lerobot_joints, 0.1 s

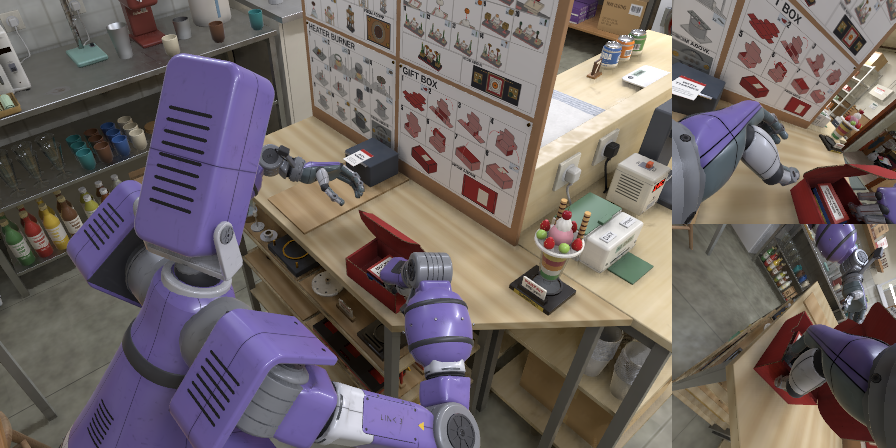R joints 70 31 -45 106 66 -73 -49, 507 -35 891, 35 0 -94, -7 100 -2, 0, tips 15 38 123, 24 53 125, 7 53 124, -10 43 55. L joints 57 50 -18 84 108 -53 17, 584 231 985, 0 -91 -41, -100 0 0, 49, tips 15 -15 124, 21 -79 126, 4 -79 125, -13 -80 122. Torso joints 414. Base. Camera -83 -570 1800, 46 60 -66, 76 -65 -6
{"right_j1.pos": 70.5, "right_j2.pos": 31.4, "right_j3.pos": -45.1, "right_j4.pos": 106.2, "right_j5.pos": 65.6, "right_j6.pos": -73.5, "right_j7.pos": -48.7, "right_grip.pos": 0, "right_thumb_x.pos": 15.1, "right_thumb_y.pos": 37.9, "right_thumb_z.pos": 123.3, "right_index_x.pos": 23.7, "right_index_y.pos": 53.4, "right_index_z.pos": 125.2, "right_middle_x.pos": 7.3, "right_middle_y.pos": 52.6, "right_middle_z.pos": 123.9, "right_ring_x.pos": -10.4, "right_ring_y.pos": 42.8, "right_ring_z.pos": 55.4, "left_j1.pos": 56.8, "left_j2.pos": 50.1, "left_j3.pos": -17.9, "left_j4.pos": 84.4, "left_j5.pos": 107.8, "left_j6.pos": -52.6, "left_j7.pos": 17.4, "left_grip.pos": 51, "left_thumb_x.pos": 15.0, "left_thumb_y.pos": -14.8, "left_thumb_z.pos": 124.3, "left_index_x.pos": 21.1, "left_index_y.pos": -78.7, "left_index_z.pos": 125.7, "left_middle_x.pos": 4.1, "left_middle_y.pos": -79.3, "left_middle_z.pos": 125.5, "left_ring_x.pos": -12.6, "left_ring_y.pos": -79.7, "left_ring_z.pos": 121.7, "t1.pos": 414.1, "forward.pos": 0.0, "left.pos": 0.0, "turn_left.pos": 0.0}

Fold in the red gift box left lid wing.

{"right_j1.pos": 70.2, "right_j2.pos": 31.3, "right_j3.pos": -45.4, "right_j4.pos": 105.5, "right_j5.pos": 65.5, "right_j6.pos": -73.3, "right_j7.pos": -49.3, "right_grip.pos": 0, "right_thumb_x.pos": 18.1, "right_thumb_y.pos": 73.0, "right_thumb_z.pos": 104.3, "right_index_x.pos": 19.1, "right_index_y.pos": 34.6, "right_index_z.pos": 115.6, "right_middle_x.pos": 4.3, "right_middle_y.pos": 36.5, "right_middle_z.pos": 114.8, "right_ring_x.pos": -10.4, "right_ring_y.pos": 42.8, "right_ring_z.pos": 55.4, "left_j1.pos": 62.9, "left_j2.pos": 39.7, "left_j3.pos": -19.5, "left_j4.pos": 70.4, "left_j5.pos": 109.1, "left_j6.pos": -54.3, "left_j7.pos": 10.1, "left_grip.pos": 51, "left_thumb_x.pos": 15.1, "left_thumb_y.pos": -14.5, "left_thumb_z.pos": 124.3, "left_index_x.pos": 21.1, "left_index_y.pos": -78.9, "left_index_z.pos": 125.7, "left_middle_x.pos": 4.1, "left_middle_y.pos": -79.4, "left_middle_z.pos": 125.4, "left_ring_x.pos": -12.6, "left_ring_y.pos": -79.9, "left_ring_z.pos": 121.7, "t1.pos": 413.8, "forward.pos": 0.1, "left.pos": 0.1, "turn_left.pos": 0.0}
